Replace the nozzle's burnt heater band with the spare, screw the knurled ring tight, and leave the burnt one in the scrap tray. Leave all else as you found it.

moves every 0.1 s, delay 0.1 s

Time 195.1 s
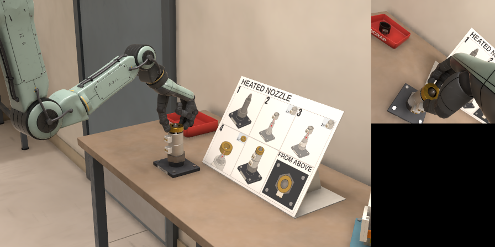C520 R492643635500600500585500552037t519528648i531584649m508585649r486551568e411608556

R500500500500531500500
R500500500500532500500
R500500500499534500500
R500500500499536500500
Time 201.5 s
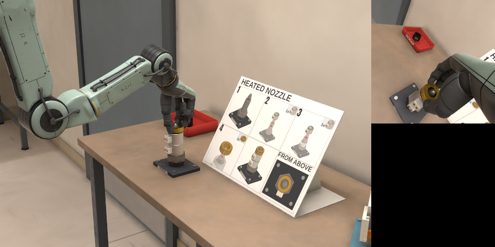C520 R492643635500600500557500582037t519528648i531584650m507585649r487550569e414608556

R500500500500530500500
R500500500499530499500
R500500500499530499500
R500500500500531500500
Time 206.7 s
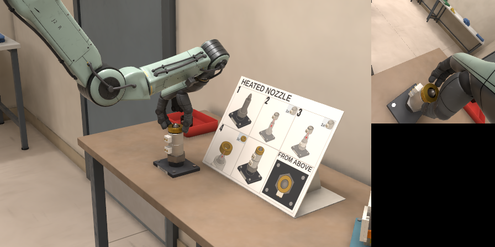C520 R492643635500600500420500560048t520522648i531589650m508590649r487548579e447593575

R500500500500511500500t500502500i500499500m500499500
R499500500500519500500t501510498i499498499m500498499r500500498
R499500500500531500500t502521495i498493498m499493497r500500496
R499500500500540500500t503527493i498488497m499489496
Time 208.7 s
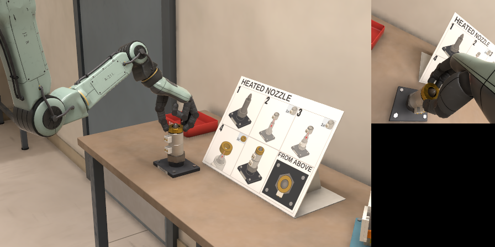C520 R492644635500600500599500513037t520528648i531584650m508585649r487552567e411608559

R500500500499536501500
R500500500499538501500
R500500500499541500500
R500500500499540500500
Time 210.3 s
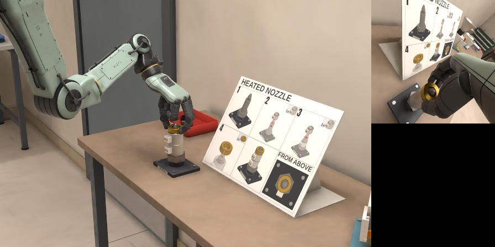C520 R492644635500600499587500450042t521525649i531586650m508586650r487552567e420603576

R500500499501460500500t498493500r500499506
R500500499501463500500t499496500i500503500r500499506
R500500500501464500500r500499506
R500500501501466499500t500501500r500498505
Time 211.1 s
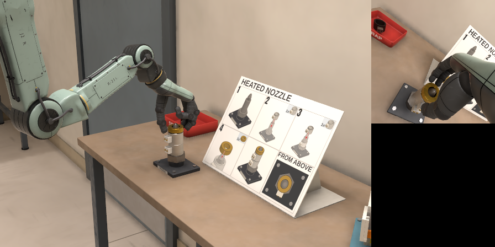C520 R492644635500600499585501552054t520519649i531592650m508593650r487549579e411608556

R501500500501470500500
R501500500501470500500
R500500500501469501500
R500499500500468501500
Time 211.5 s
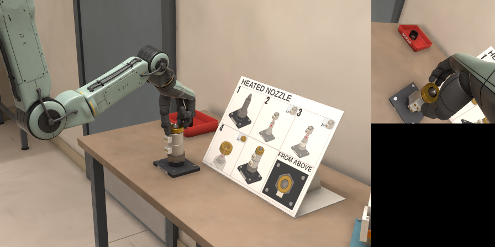C520 R492644635501600500552500585054t520520649i531592650m508593650r487549580e413608556

R501500500500468501500
R501500500500465501500
R501500500500463501500
R501499500500461501500
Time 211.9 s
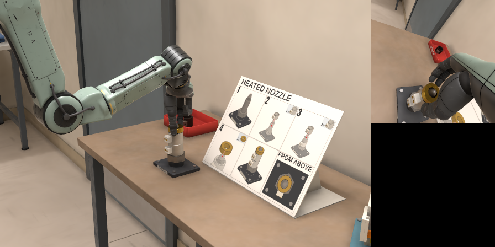C520 R492644635500600500502500600054t520520649i531592650m508593650r487549580e423606560

R500499500500459501500
R500499500500457501500
R501500500500456500500
R501499500499458500500
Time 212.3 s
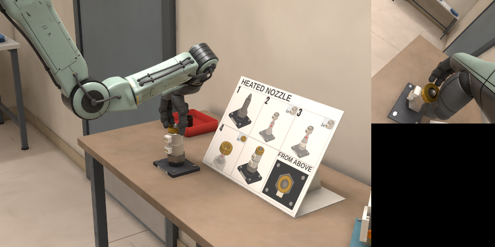C520 R492644635501600501442500581054t520520649i531592650m508593650r487549580e438600568

R500499500499474501500
hold
hold
hold
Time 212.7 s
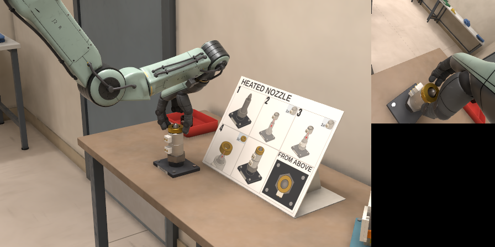C520 R492644635500600501419500559054t520520649i531592650m508593650r487549580e447594575

Rt500502500i500498500m500498500
R500500501499501500500t500505500i500495500m500495500
R500500501500503500500t500509500i500492500m500492500
R500500500500505500500t500511500m500490500
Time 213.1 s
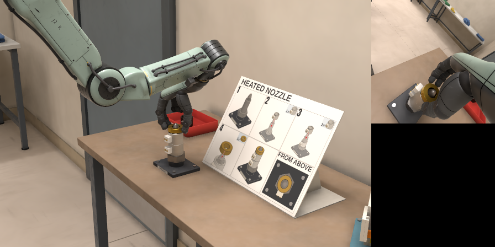C520 R492644635500600500420500560050t520521649i531590650m508591650r487549580e447594575

R500500499500511500500t500499500i500495500m500495500
R499500500500519500500t500501500i500499500m500499500
R499501500500531500500t501511498i499495499m500495498r500500498
R500500500500541500500t502524494i499491497m499490496r500500496
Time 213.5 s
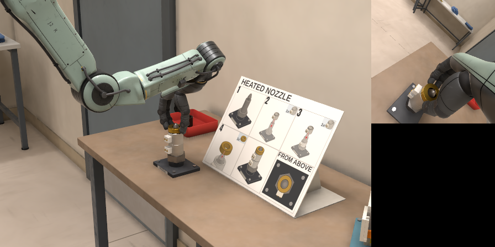C520 R492644635500600500436500577041t519524649i531584650m508585650r487549580e444596572

R500500499500543500500t503531491i498486496m499486495
R500500500500542499500r500500496
R500500500500540499500i498486497m500485495r500500497
R500500500501538499500r500500497
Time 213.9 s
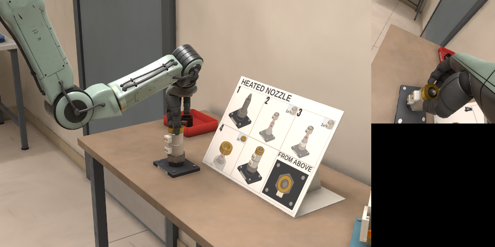C520 R492644635499600499496501600037t519528648i531583649m508584650r487549575e429604563

R500500500500535499500r500501497
R500500500500533499500
R500500500500532499500r500501497
R500500500500531499500
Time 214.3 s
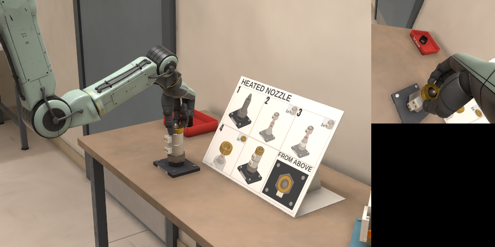C520 R492644635500600500547500588037t519528648i531583650m508584650r487550571e416607557

R500500500499530500500r500501497
R500500500499529500500
R500500500500530500500
R499500499500530500500
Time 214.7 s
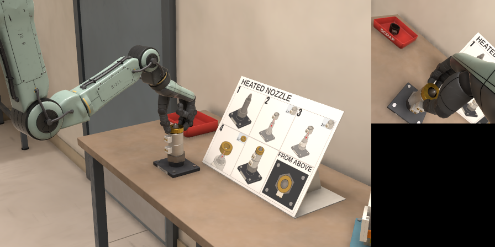C520 R492644635500600500582500558037t520528648i531583650m508584650r487551568e411608555

R499500499499531500500
R500500500499532500500
R500500500499532500500
R499500500499534500500
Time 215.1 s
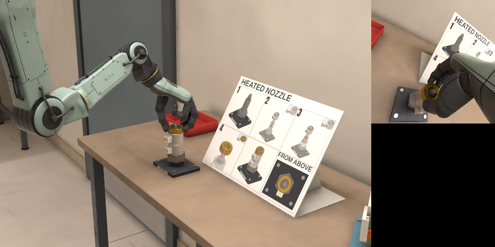C520 R492644635500600500599500513037t520528648i531583650m508584650r487551568e411608559

R500500500500536501500
R500500500500538501500
R499500499499541501500
R499500500499540501500
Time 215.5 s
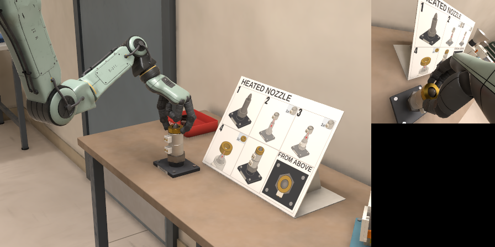C520 R492644635501600501590500457037t520528648i531584650m508584650r487551568e417605570

R499500500499526501500t501527492r500501499
hold
R499499499
hold
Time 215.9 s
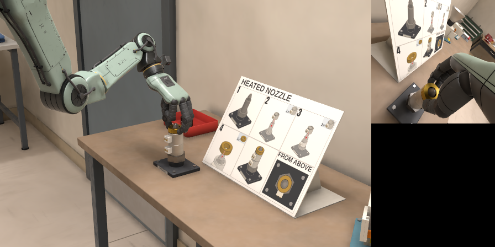C520 R492644635500600500572500431037t520528648i531584650m508584650r487552567e422601581

R499500499500500500500t500522494i498488497m499488496
R499500499500499500500t500509498i499496499m500495498
Rt499500500i500501500m500501500
R499500500501497501500t500499500
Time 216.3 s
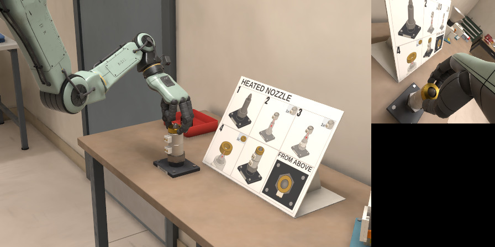C520 R492644635500600499572499431038t521527648i531584650m508584650r487552567e422601581

R500500500501495500500m500501500
R500500500500489500500t500499500i500501500
R499500500500481500500t499498500i500502500m500502500
R500500500501471500500t499494500i500506500m500506500r500499503
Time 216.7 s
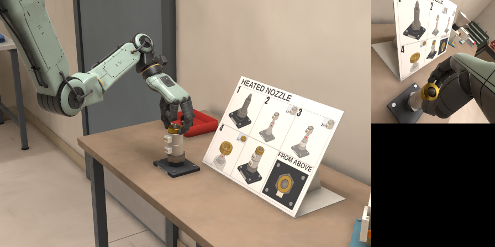C520 R492644635500600500581500441042t521525649i531586650m508586650r487552567e421602579

R500500499501463500500t498493500i499506500m500507500r500498506
R500500499500461500500t499496500m500504500r500499506
R500499500501462500500r500499507
R500499501501463500500r500499506
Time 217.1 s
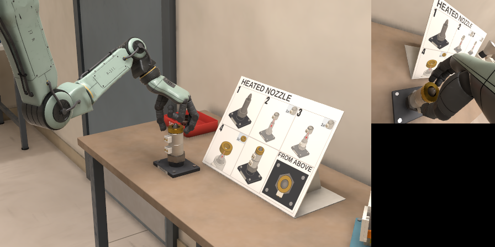C520 R492644635499600499600501491054t520519649i531592650m508593650r487550573e415606566

R500500500501466499500r500499505
R500500500501468499500r500499503
R500500500501469500500
R501499500502470500500
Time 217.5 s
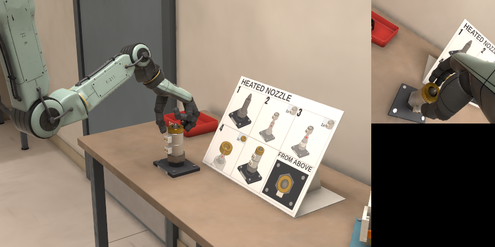C520 R492644635500600499591501542055t520519649i530593650m508593650r487548579e411608557

R501499500501470500500
R501500500501470500500
R501500500501470500500
R500500499501470500500
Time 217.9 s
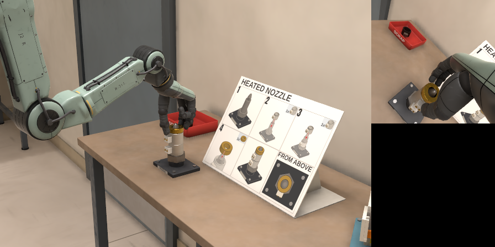C520 R492644635500600499567500574055t520519649i530593650m508593650r487548579e412608555

R500499500500469501500
R501500500500468501500
R501499500500465501500
R501500500500463501500
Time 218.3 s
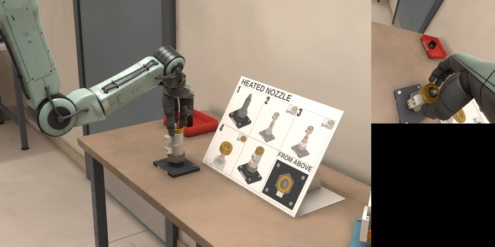C520 R492644635500600500518500598055t520519649i530593650m508593650r487548579e419607558

R501500500500461501500
R500499500500459501500
R500499500500458501500
R501499500500456501500
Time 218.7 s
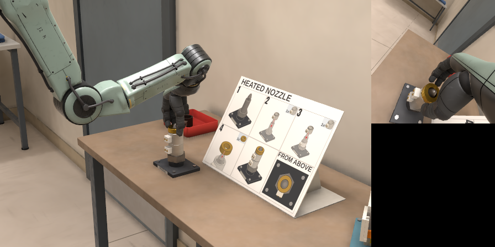C520 R492644635501600500458500591055t520519649i530593650m508593650r487548579e434602565

R501499500500457501500
R500499501499472500500
hold
hold
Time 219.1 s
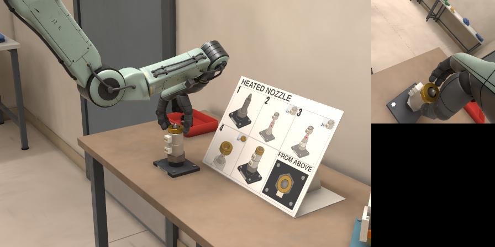C520 R492644635500600501419500559055t520519649i530593650m508593650r487548579e447594575

hold
Rt500502500i500499500m500498500
R501500500500501500500t500505500i500495500m500495500
R501500500500503500500t500508500i500492500m500492500
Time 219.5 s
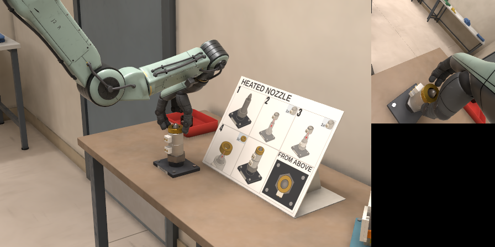C520 R492644635500600500420500559054t520519649i530592650m508592650r487548579e447594575

R500500500500505500500t500510500i500490500
R499500499500511500500t500504500i500495500m500495500
R499500500500519500500t500500499i500499500m500499500
R499501500500531500500t501510498i499495499m499494498r500500499
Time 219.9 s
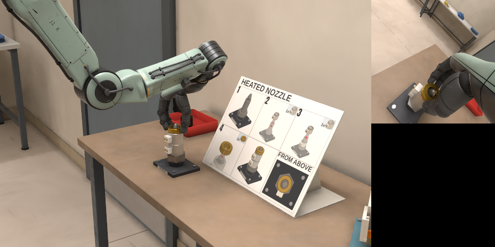C520 R492644635500600500428500570040t519525649i531584650m508585650r487548579e445595573

R500501500500541500500t502522495i499490497m499489496r500500496
R500500500500543500500t503530492i498486496m499486495
R500500500501542500500r500500496
R500500500501540499500t503529492i498485496m500485495r500500497
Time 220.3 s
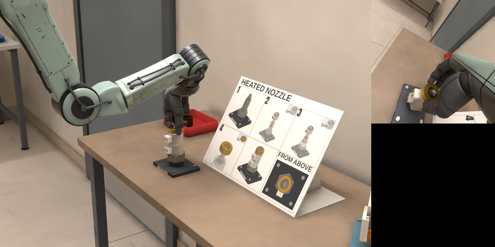C520 R492644635499600499480501598037t519527648i531583650m508584650r487548576e433602565

R500500500500537499500r500500497
R500500500500535499500r500501497
R500500500500534499500
R500500500500532499500r500501497
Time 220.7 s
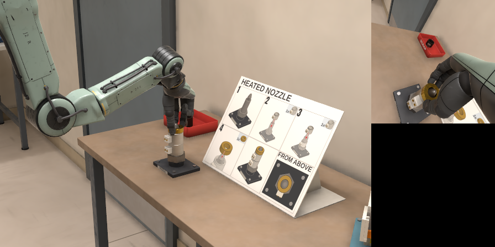C520 R492644635499600500536500593037t519527648i531583650m508584650r487549572e419607558

R500500499500530499500
R500500499500530500500r500501497
R500500500500530500500
R499500499500530499500
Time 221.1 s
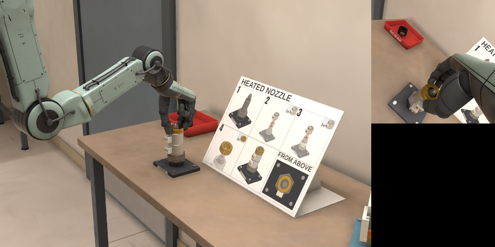C520 R492644635499600500575500566037t519527648i531583650m508584650r487550568e412608555

R499500499499530499500r500502499
R500500500499531500500
R500500499500531500500
R499500499500532500500
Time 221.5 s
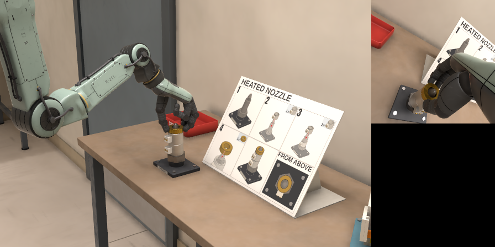C520 R492644635500600500597500525037t520528648i531583650m508584650r487552567e411608557

R499500500499534500500
R499500500499536501500
R499500499499538501500
R499500499499541500500
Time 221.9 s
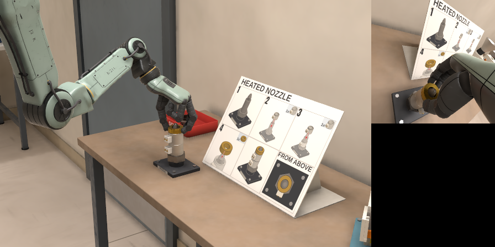C520 R492644635500600501596500472037t520528648i531583650m508584650r487552567e415606567

R499500500499541500500
R499500500500526500500
R499500499500509501500
R499499499
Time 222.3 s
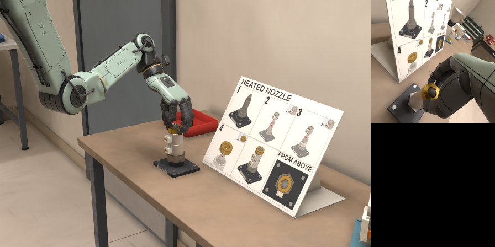C520 R492644635501600500572500431037t520528648i531583650m508584650r487552567e422601580

hold
Rt501523494i498488497m499488496
Rt500509498i499495499m500495498
R499500500500498500500t500499500i500501500m501500500
R499500500500496500500m500501500
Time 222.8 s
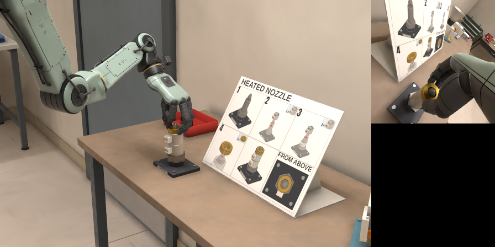C520 R492644635500600500572500431038t521527648i531584650m508584650r487552567e423601581

R499500500500494500500
R500500500500489500500t499500500i500501500m500501500
R500500500500482500500t499498500i500502500m500502500
R500500500501472500500t499494500i500506500m500507500r500499503
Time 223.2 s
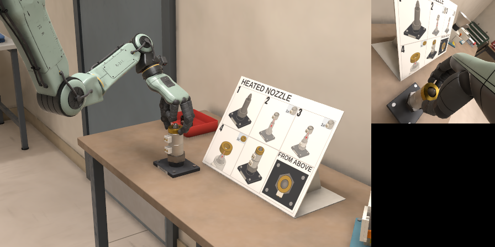C520 R492644635500600499581500441042t521525649i531586650m508586650r487552567e421602578

R500500500501463500500t498493500i500506500r500498506
R500500499501460500500t499496500r500499506
R500499499501461500500t499499500r500499507
R500499500501463499500r500499506
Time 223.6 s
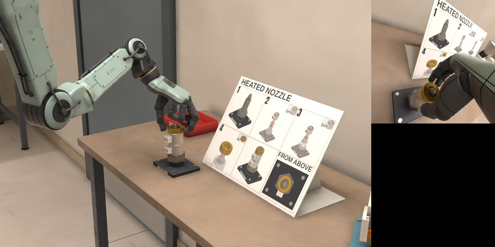C520 R492644635499600499600501491054t520519649i531592650m508593650r487550573e415606566

R500500501501466499500r500498505
R500500501501468500500
R501499500501469500500
R501499500502470499500
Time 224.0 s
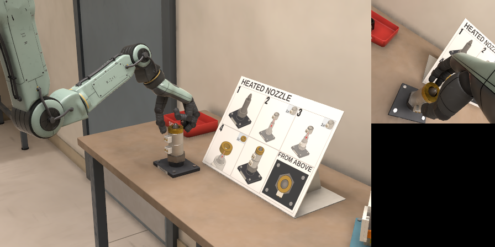C520 R492644635499600499591501541054t520519649i531592650m508593650r487548579e411608557

R500499500502470500500
R500500500501470500500
R501499500501470500500
R501500500500469500500
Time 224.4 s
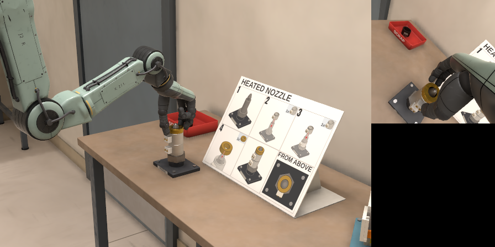C520 R492644635500600500563500578054t520519649i531592650m508593650r487548579e412608555

R501499500500468500500
R500499500501468501500
R501499500501466501500
R501500500500463501500
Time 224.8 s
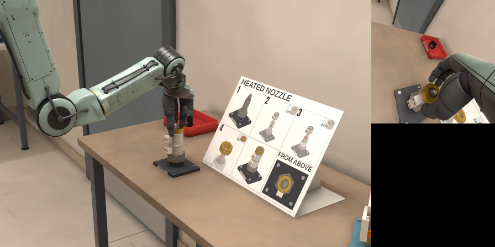C520 R492644635500600500518500598054t520519649i531592650m508593650r487548579e419607558

R501500500500461501500
R501500500500459501500
R501499500500458500500
R500499500499456500500
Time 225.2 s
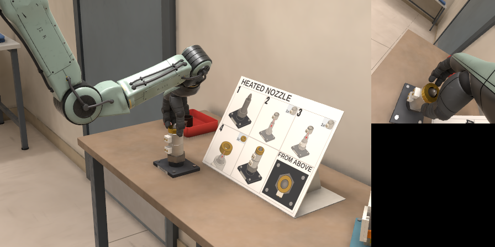C520 R492645635500600500465500594054t520519649i531592650m508593650r487548579e434602565

R500499500499457501500
R500498501499472501500
hold
hold
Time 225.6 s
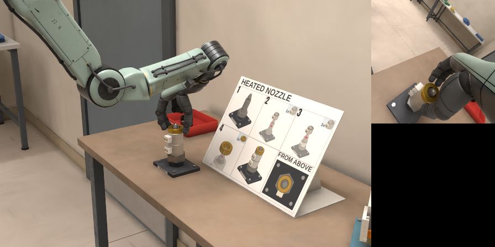C520 R492644635500600500419500559054t520519649i531592650m508593650r487548579e447594575

hold
R500500499500500500500
Rt500502500i500498500m500498500
Rt500505500i500495500m500495500
